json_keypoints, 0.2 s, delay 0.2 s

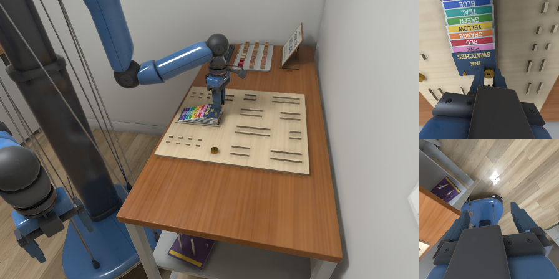R 474 -166 90, 0 0 -100, 0 -100 0, 94. L 275 475 63, 0 0 -100, -35 94 0, 23. Base. Camera 940 -117 626, -60 48 -64, 66 75 -5
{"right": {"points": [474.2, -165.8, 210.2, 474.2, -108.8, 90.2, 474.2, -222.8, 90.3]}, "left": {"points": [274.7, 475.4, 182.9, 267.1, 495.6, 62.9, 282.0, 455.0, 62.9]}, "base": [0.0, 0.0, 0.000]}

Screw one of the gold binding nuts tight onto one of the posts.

{"right": {"points": [474.3, -165.8, 210.1, 474.3, -108.8, 90.1, 474.3, -222.8, 90.1]}, "left": {"points": [274.8, 475.4, 181.6, 272.6, 492.3, 61.6, 276.8, 458.4, 61.6]}}
